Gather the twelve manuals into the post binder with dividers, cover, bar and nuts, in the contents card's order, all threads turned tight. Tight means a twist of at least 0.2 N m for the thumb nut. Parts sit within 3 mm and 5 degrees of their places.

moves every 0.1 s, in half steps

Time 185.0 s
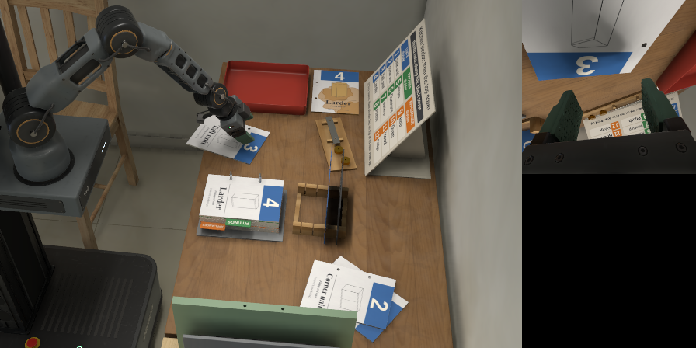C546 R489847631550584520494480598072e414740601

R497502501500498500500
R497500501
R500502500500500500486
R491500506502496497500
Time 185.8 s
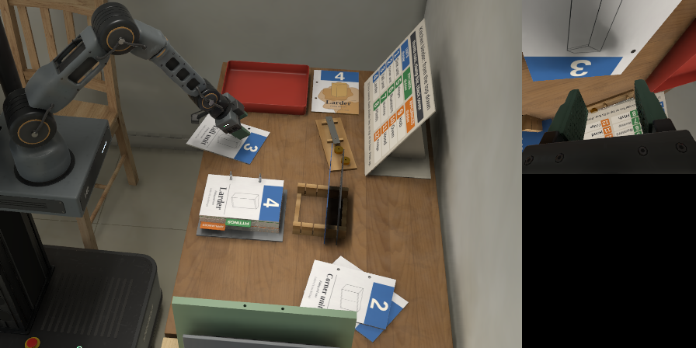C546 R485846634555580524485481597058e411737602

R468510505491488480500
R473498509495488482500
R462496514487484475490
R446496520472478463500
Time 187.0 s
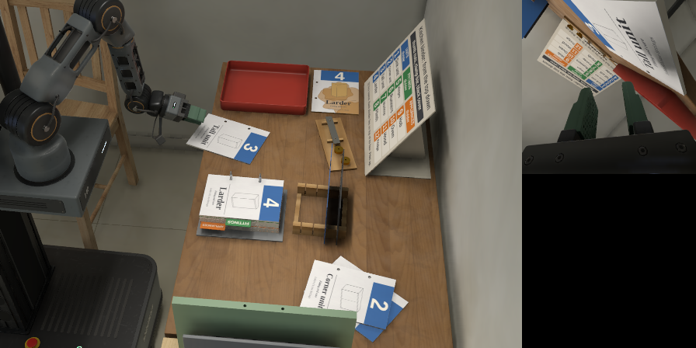C546 R454844643594533496475580554032e396745630

R460504510435506472500
R468512508440510475500
R478518505449514479500
R488522500460516484500
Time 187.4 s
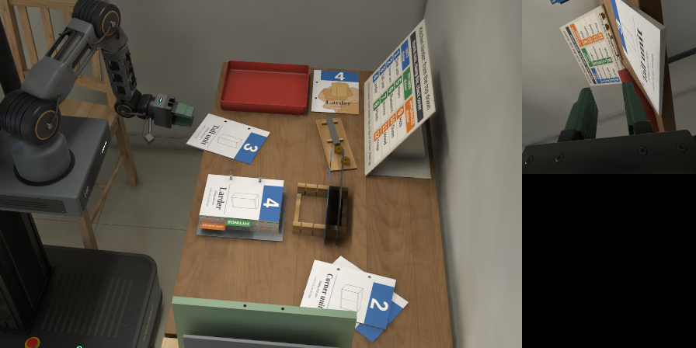C546 R447846644597510479493599515032e391758641

R495524497472514489500
R498524499483510494500
R498516499492504497500
hold
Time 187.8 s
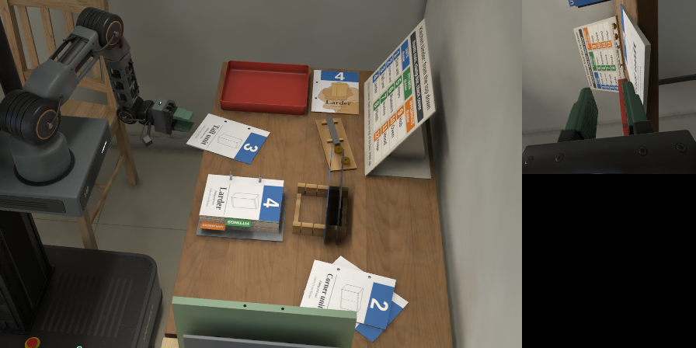C546 R446851644596500471500600500032e391768644

R500502500500500500500
R502500501
hold
R501502506500504500500
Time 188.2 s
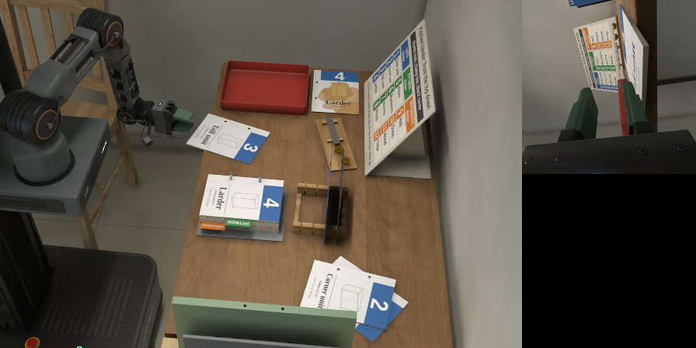C546 R446851644596500471500600500032e391768644

R503506514500510500500
R502520523500514500500
R503540525500516500500
R510546518500512500500
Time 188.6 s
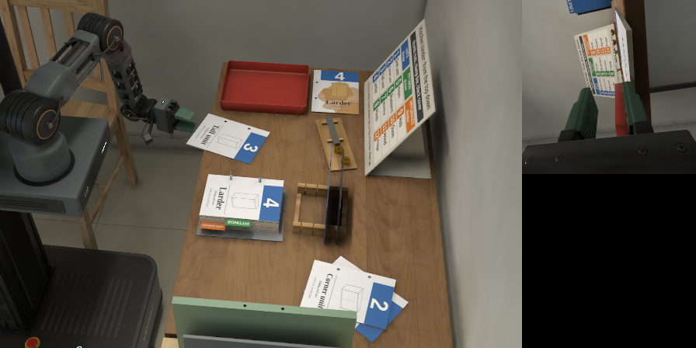C546 R447856648593500462500600500032e390774646

R522538502
R528522490
R529510485
R522502492
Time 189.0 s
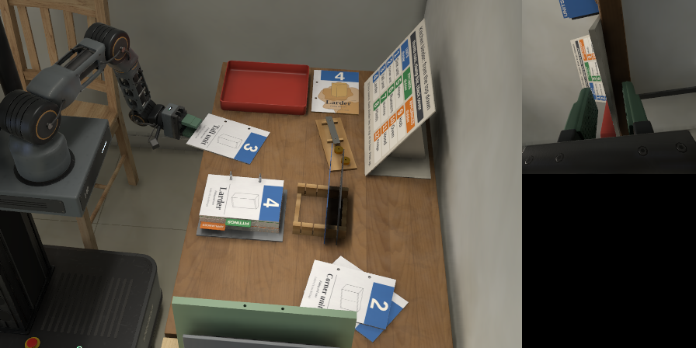C546 R452861647592500460500600500032e393780645

R510498495
R501498498500500500500
hold
R500500500500500500468
hold
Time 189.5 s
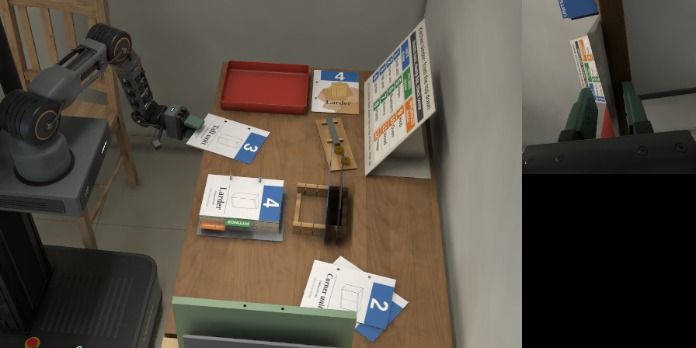C546 R453861647592500460500600500032e394780644

hold
hold
hold
hold
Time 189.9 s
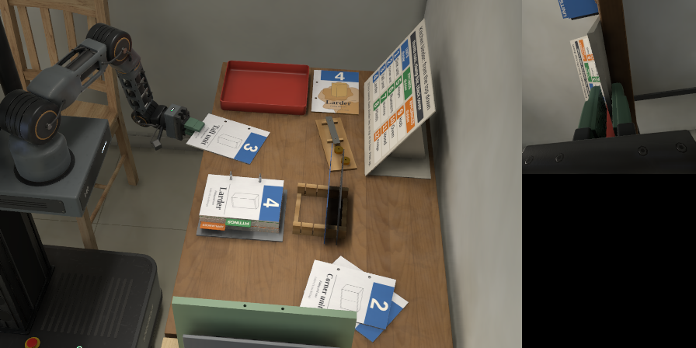C546 R453861647592500460500600500006e394780644

hold
hold
R502494501
R502484501
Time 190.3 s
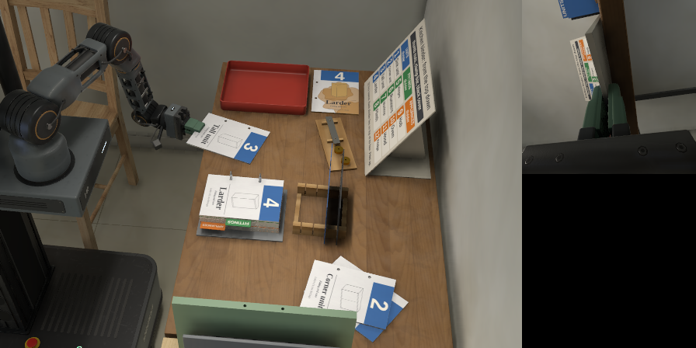C546 R454860647592500460500600500004e394780644

R504464500
R508442498
R513422491
R517408478499498497500
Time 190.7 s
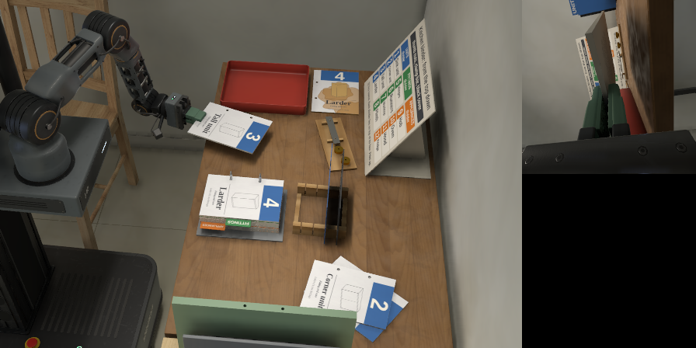C546 R456847646592501460499600500004e395769642

R519416453499496497500
R517436425501492498500
R514464404500488500500
R514486397498488499500
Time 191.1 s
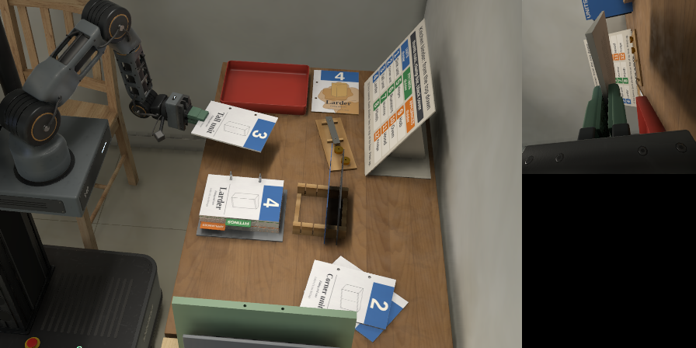C546 R459835629595501468499600500004e399753633

R513496394499488497500
R512498393499488497500
R511498391500486500500
R512498393500486500500
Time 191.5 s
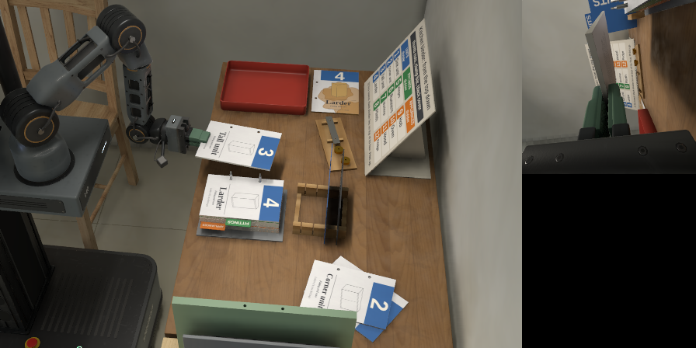C546 R462835606598500478500600500004e411750619

R512498393500488500500
R512498393500488500500
R511498395498488499500
R509500401499488497500
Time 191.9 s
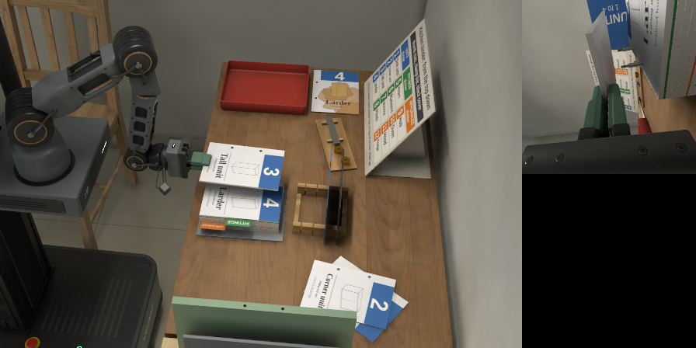C546 R464835584599500488500600500004e422750596

R506504413501492498500
R502510430500496500500
R499512450
R498510466
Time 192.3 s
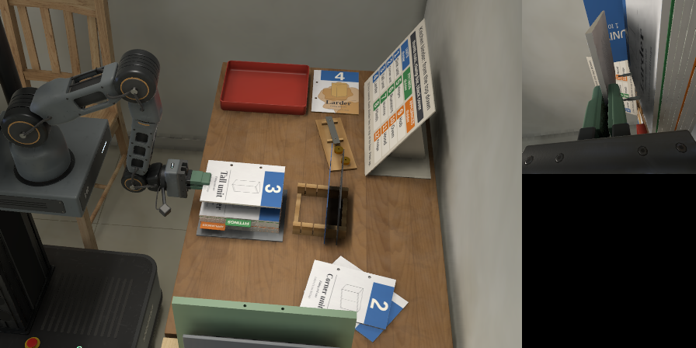C546 R465837570600500491500600500004e426752575

R499506480
hold
hold
hold
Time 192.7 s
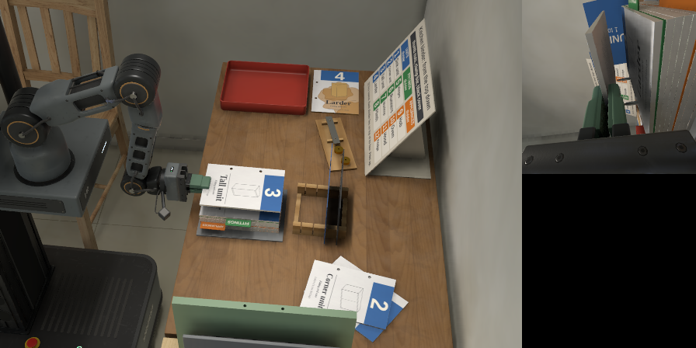C546 R465838568600500490499600500004e426753572

R500506500499498497500
R499514497
R499520497499500497500
R500520500
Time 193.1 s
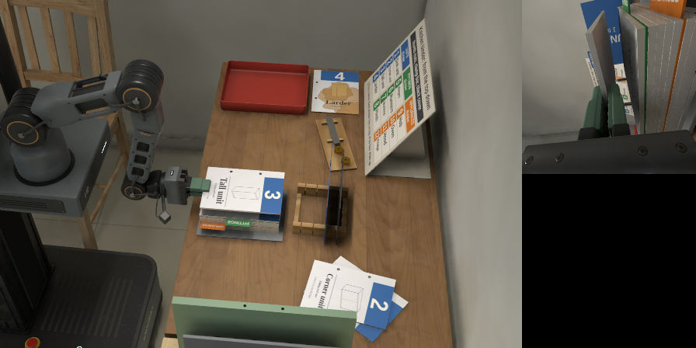C546 R464841568600499491501600499004e428757572

R500518500
R500516500
R500510500
R500504500
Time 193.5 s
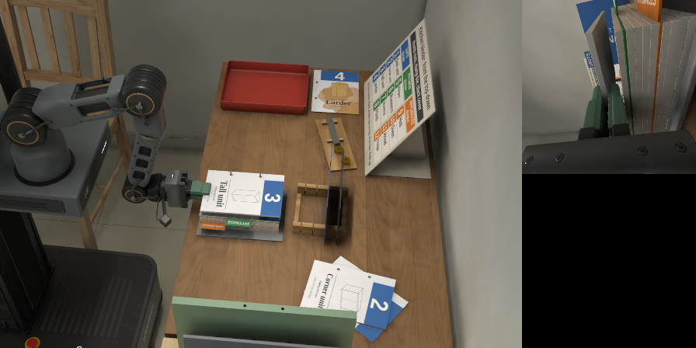C546 R464844568600499491501600499004e429761572

hold
hold
hold
R500498500501500503500
R500498500501500506500
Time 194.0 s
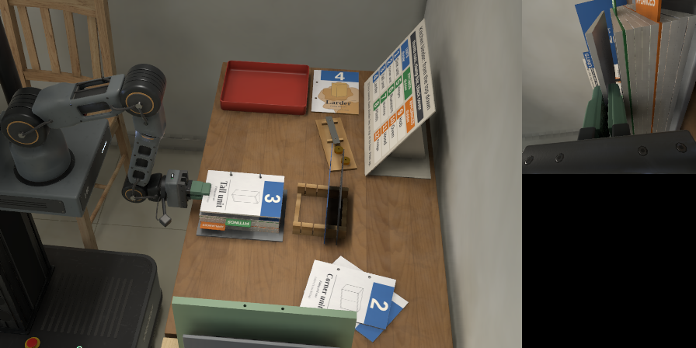C546 R464844568600501491499600500004e429760572

R500498500501500506500
R500498500500500507512
R500494500
R500492500
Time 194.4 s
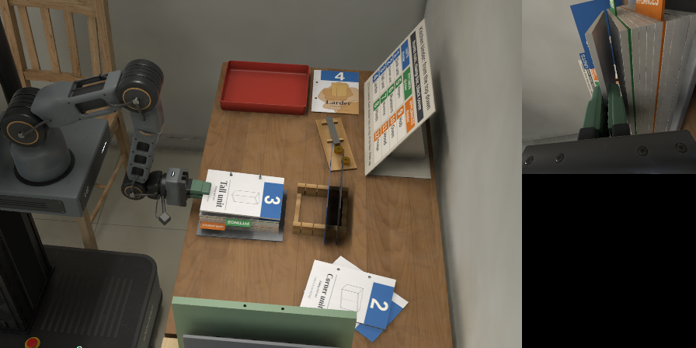C546 R464843568599505491495600500009e428757572

hold
R500498500
R493498500
R483498501
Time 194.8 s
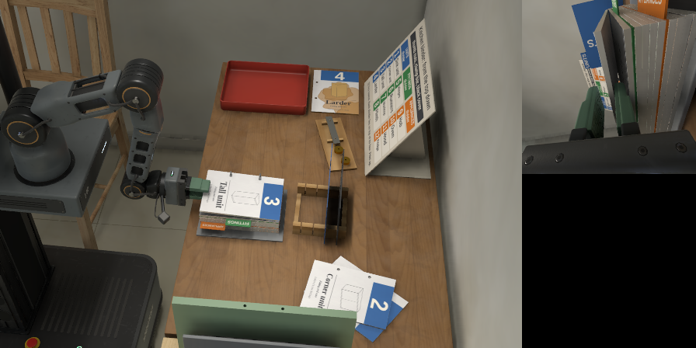C546 R463842568599505491495600500016e428756572

R472500503
R467500503
R475500503
R484498499500500500504
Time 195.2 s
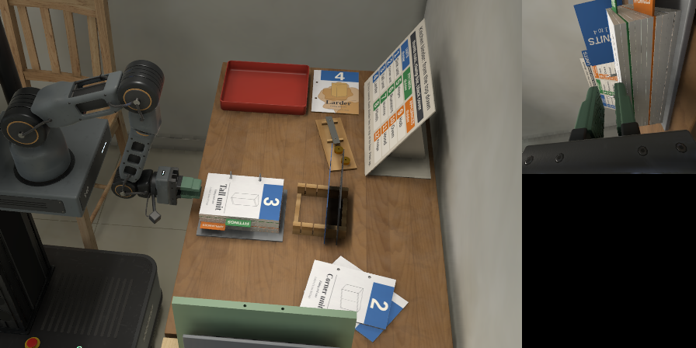C546 R458842569599505491495600500016e428757572

R492490490
R498478477501502498516
R505466451507514500500
R517460423517526506522
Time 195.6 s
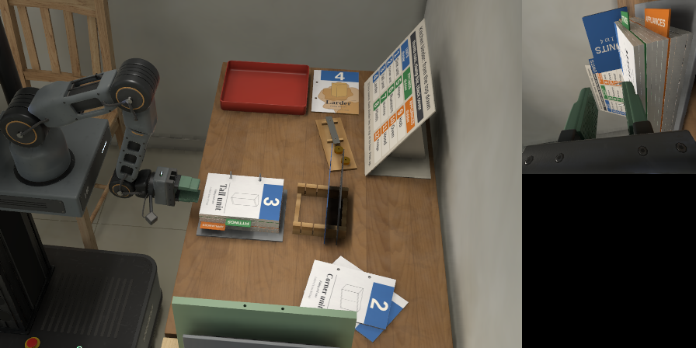C546 R458837561599506485495600504037e426753567

R533470393536538518500
R547486376554546528523
R551496381562548526500
R548498388564548522519
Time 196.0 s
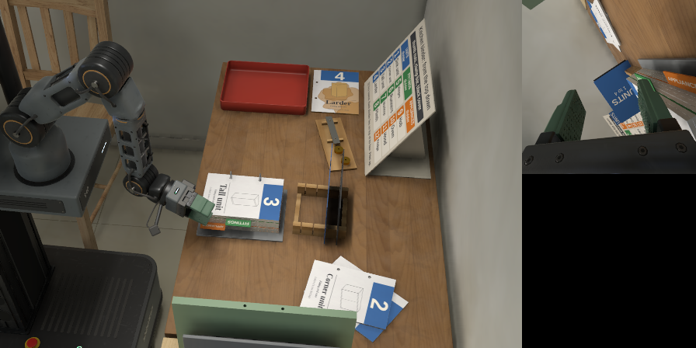C546 R468834536587533462486589544068e413736560

R546500396562546519500
R546500399562546514518
R554504406563544512500
R563510414565544511508
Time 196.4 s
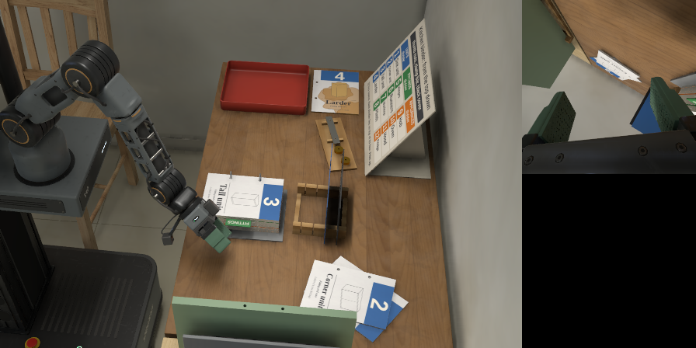C546 R479835515568560458500558582094e406731554

R573522431566542512500
R584532447566536512500
R585534460560530510500
R576532471551526509500
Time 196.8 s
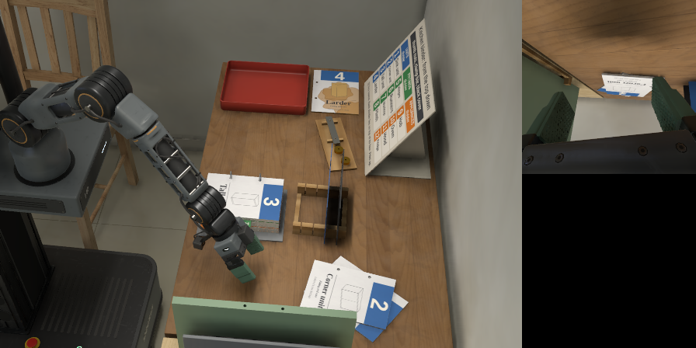C546 R496841504554580475521517596094e413742547

R563526479539518506500
R550520485527512503500
R535514489514506500500
R522510492
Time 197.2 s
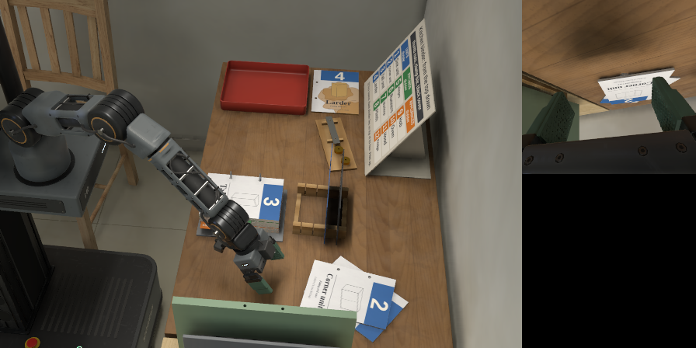C546 R505845500550585485529500596094e418755542

R509504497501500498500
hold
R500500500
hold
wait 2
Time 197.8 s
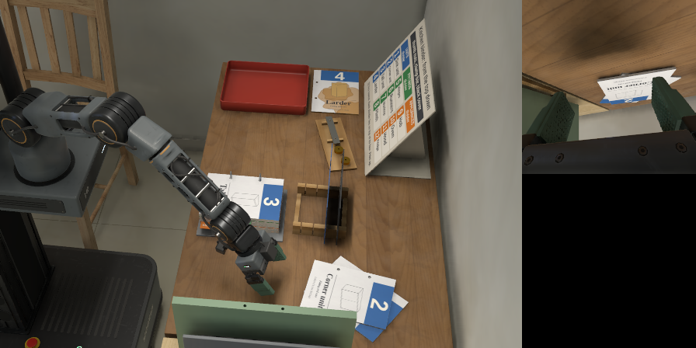C546 R506845500551585485529500596094e419756542

B503500500
B511500500
B523500500
B536500500
